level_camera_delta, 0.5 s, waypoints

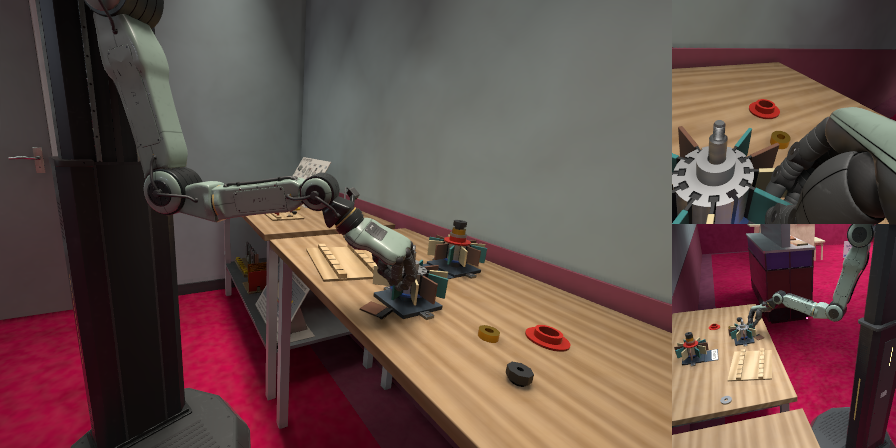R 153 287 665, 30 92 27, 82 -11 -56, 0, tips 20 47 148, 31 67 149, 8 65 150, -14 51 67. Base. Camera 372, 1 24 97, 100 -6 0

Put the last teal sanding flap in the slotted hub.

R502500498500496500499t501514495i499493497m499493497r500499501 B499500500
